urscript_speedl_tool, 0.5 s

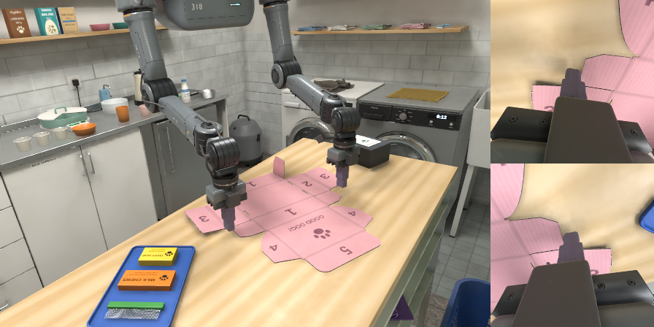R -74 522 788, -1 100 0, -86 0 -51, 0. L 281 521 996, 0 100 0, -86 0 -51, 0. Base. Camera 559, -2 40 92, 100 6 0

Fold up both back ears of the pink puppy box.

speedl(in_tool([0.000, -0.008, 0.051, 0.00, 0.00, 0.00]), a=5) # right
rq_move(255) # right
speedl(in_tool([0.000, 0.003, 0.052, 0.00, 0.00, 0.00]), a=5) # left
rq_move(255) # left
set_base([0.000, 0.000, 0.000])
